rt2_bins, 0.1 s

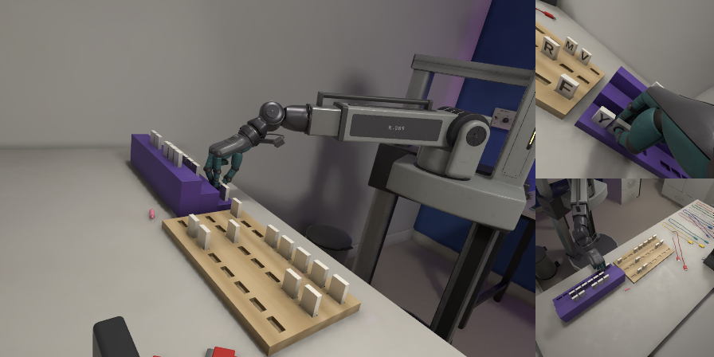R 536 -451 872, 18 -4 -98, 91 -36 18, 9, tips 15 35 122, 24 59 122, 7 60 123, -8 28 65, -17 31 56. Base. Camera 1192 92 1200, -81 -49 -33, -56 81 17

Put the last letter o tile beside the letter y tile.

0 128 128 133 128 128 128 203 128 126 128 128 129 128 128 129 128 128 129 132 128 128 128 128 128 128
